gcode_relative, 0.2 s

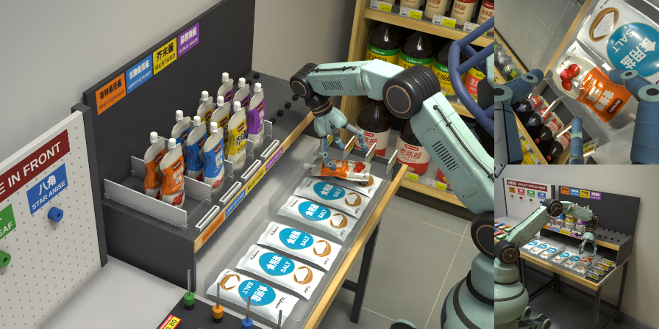R 428 -244 109, -52 -11 -85, 84 9 -53, 99, tips 0 -58 147, 50 29 147, -50 29 147. Base. Camera 9 1290 1214, 34 -72 -60, -89 -46 4

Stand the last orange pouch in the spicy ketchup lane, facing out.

G91 G1 X3.8 Y0.4 Z0.6 A0.0 B0.0 C0.0 S100.1
